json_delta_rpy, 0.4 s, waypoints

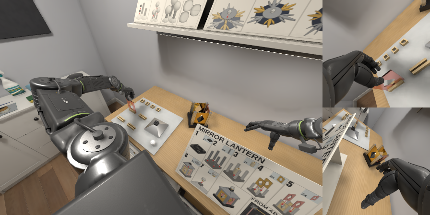R 579 0 241, 0 0 -100, 20 98 0, 81, tips 13 -10 103, 18 89 104, 3 90 105, -11 90 102, -24 88 86. L 311 695 152, -1 0 -100, -97 -24 1, 18, tips 12 -24 105, 18 -54 105, 3 -55 105, -11 -55 102, -23 -56 92. Base. Head 52 44. Camera 104 67 653, 45 57 -69, 78 -62 0

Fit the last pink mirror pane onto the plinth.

{"right": {"position": {"x": -0.1, "y": -0.1, "z": 0.0}, "thumb": {"thumb_x": 0.0, "thumb_y": 0.1, "thumb_z": 0.0}}, "left": {"position": {"x": 0.8, "y": -0.2, "z": -37.5}, "thumb": {"thumb_x": 0.0, "thumb_y": -0.1, "thumb_z": 0.0}, "index": {"index_x": -0.1, "index_y": -0.5, "index_z": 0.0}, "middle": {"middle_x": 0.0, "middle_y": -0.1, "middle_z": 0.0}, "ring": {"ring_x": -0.1, "ring_y": -0.9, "ring_z": 0.8}, "little": {"little_x": 0.0, "little_y": -0.1, "little_z": 0.0}}, "base": {"forward": -0.1, "left": 0.0, "turn_left": 0.0}}
